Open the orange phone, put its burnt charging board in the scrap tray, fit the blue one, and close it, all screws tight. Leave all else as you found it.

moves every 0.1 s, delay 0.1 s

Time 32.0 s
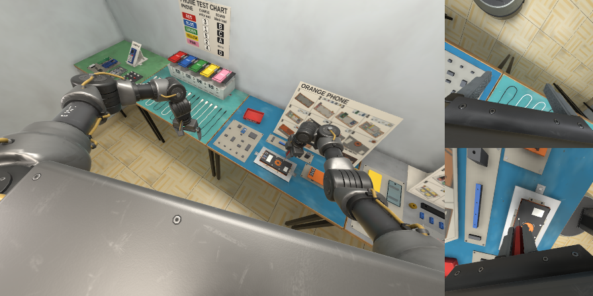C559 R591689348499600500483500401016e592615282 L455672368500600500403500525110e409577339

R500500500500557499500
R501500500500557500500
R500500500500556500500
R500500499500556500500
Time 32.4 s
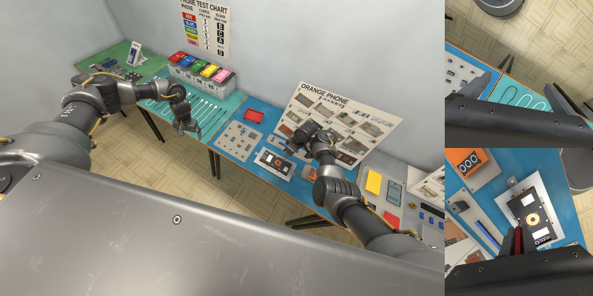C559 R591689349500600500416500446016e586621278 L455672368500600500403500525110e409577339

R500500500500556499500
R501500500500556499500
R500500500500556500500
R500501499500556500500
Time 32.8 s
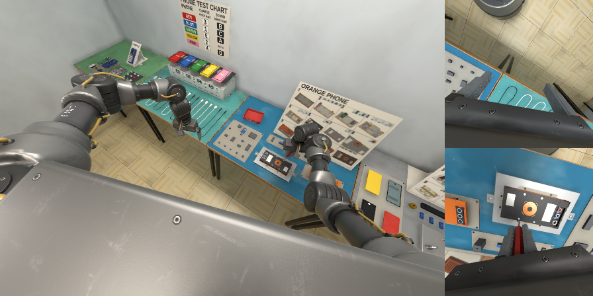C559 R591689349500600500403500525016e580625274 L455672368500600500403500525110e409577339

R500500500500556499500
R500500500500556499500
R500499500500556499500
R500499500500556500500
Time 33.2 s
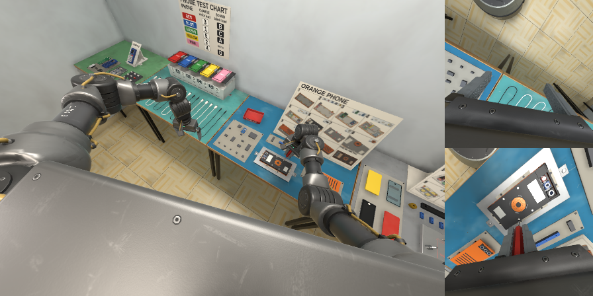C559 R591690348500600500453500588016e576627273 L455672368500600500403500525110e409577339

R500500500500555500500
R500500499500556499500
R500500499500556499500
R500500500500556499500
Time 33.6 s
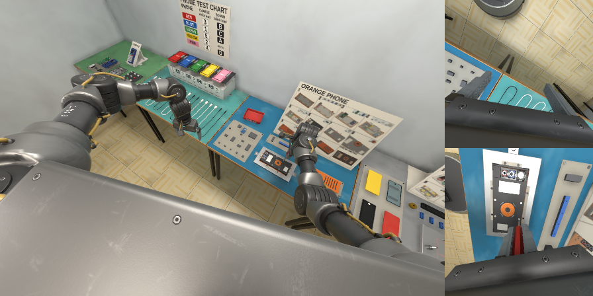C559 R591689348499600500534500594016e573627274 L455672368500600500403500525110e409577339

R500500500500556500500
R500500500500556500500
R500500500500557500500e492491512
R499500499499553500500
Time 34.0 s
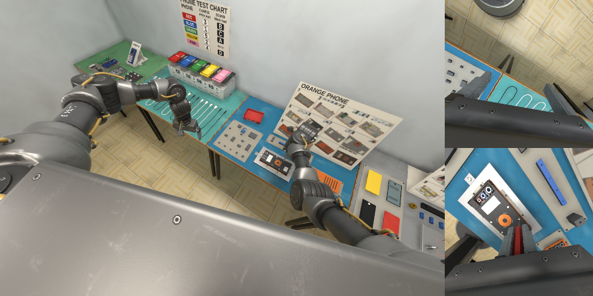C559 R591690348499600501592500539016e569624278 L455672368500600500403500525110e409577339

R500501499499538499500
R500502499499523499500
R500504500500510500500
R500504500
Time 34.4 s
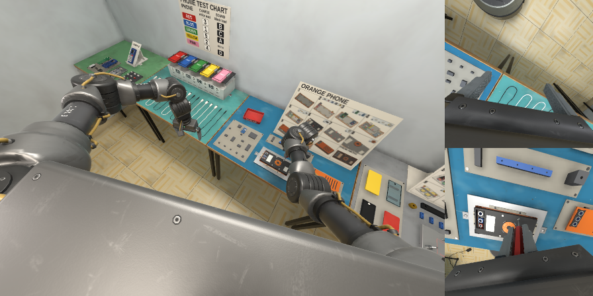C559 R591690348500600500598500482016e567621282 L455672368500600500403500525110e409577339

R500503500
hold
hold
hold
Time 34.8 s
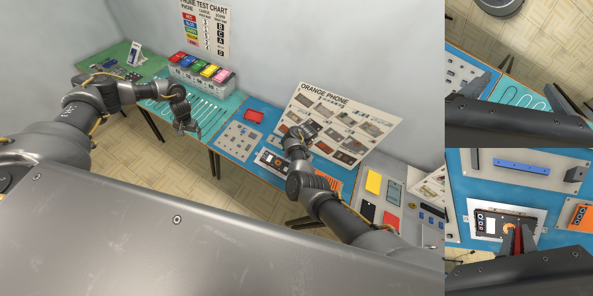C559 R591691349500600500598500479016e566620283 L455672368500600500403500525110e409577339

hold
R500502500500477500500
R500502500500455500500
R501502500501445500500
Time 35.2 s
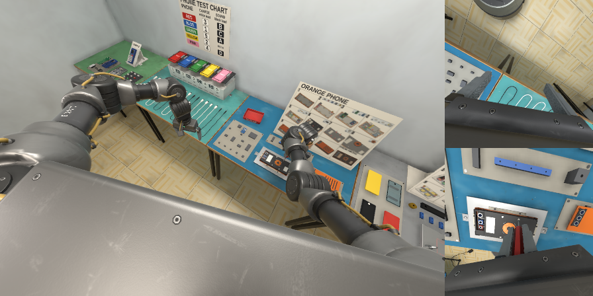C559 R591691348500600500600500490016e567621282 L455672368500600500403500525110e409577339

R500502500501444500500
R500502500500444500500
R500502501500443499500
R500502500500443500500
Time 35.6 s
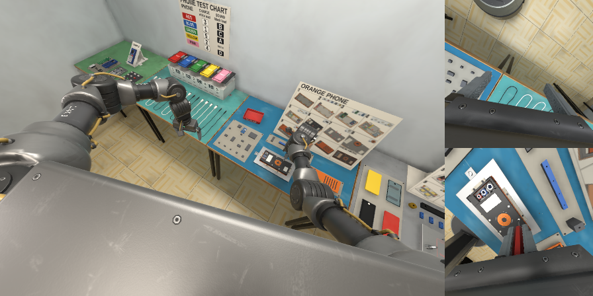C559 R591691349500600500577500564016e570625277 L455672368500600500403500525110e409577339

R500502500500443500500
R500502500500443500500
R500502500500443500500
R500502500500443500500
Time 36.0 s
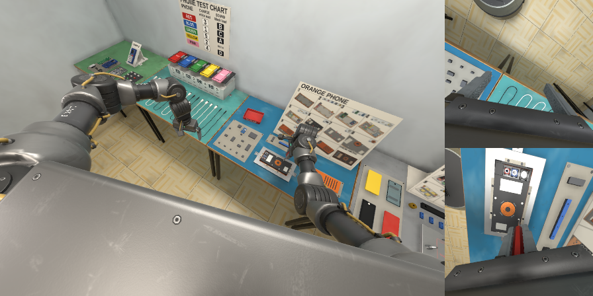C559 R591691349500600500507500600016e574627274 L455672368500600500403500525110e409577339

R499502500500443500500
R499502500500443500500e512498500
R499502500500443500500
R499502500500444500500
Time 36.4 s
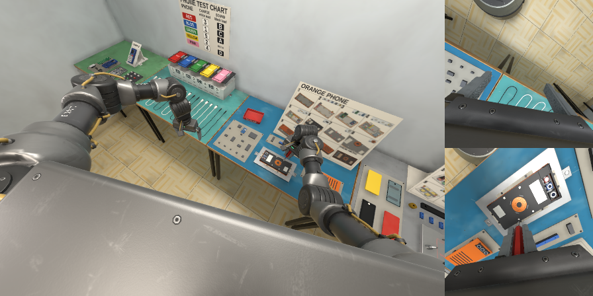C559 R591691349500600500432500573016e577627273 L455672368500600500403500525110e409577339

R499502500500443500500
R499502500500444500500
R499502500500443500500
R499502500500443500500
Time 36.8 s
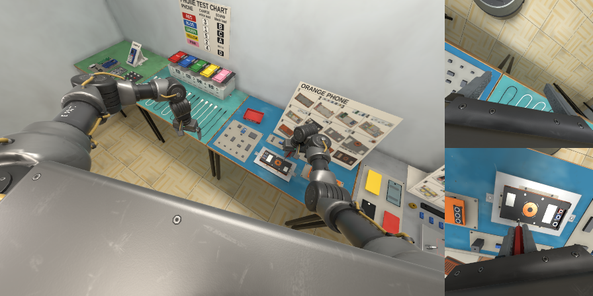C559 R591691349500600500400500503016e582624276 L455671368500600500403500525110e409577339

R500502499501443500500
R499502499501443500500
R500502500500443500500
R500502500500443500500
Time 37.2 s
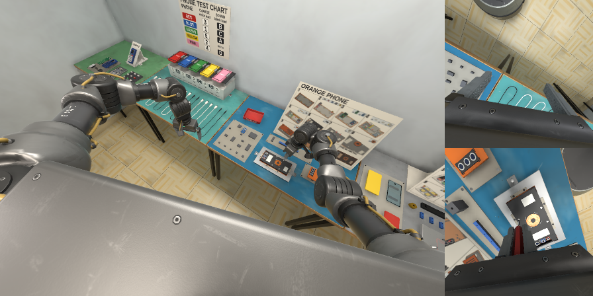C559 R591691349500600500429500429016e589619279 L455671368500600500403500525110e409577339

R500502500500444500500
R500502500501444500500
R500502500501445500500
R500502500501445500500
